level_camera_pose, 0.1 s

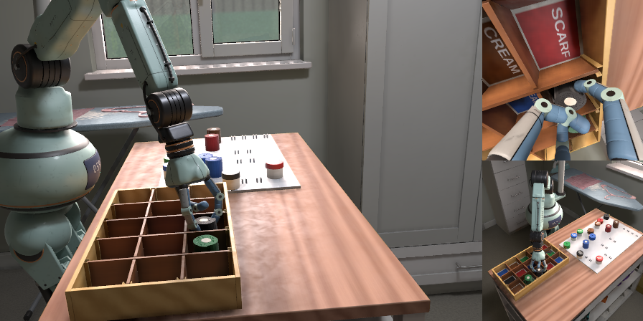R -108 423 913, 20 97 -17, 74 -26 -62, 42, tips 0 28 102, 26 14 147, -26 14 147. Base. Camera 475, -1 30 95, 100 4 0
R473606478520597483574474438042t500500500i500500500m500500500 B500500500

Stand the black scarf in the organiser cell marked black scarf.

R473606478520597483574474438048i504503500m497502500
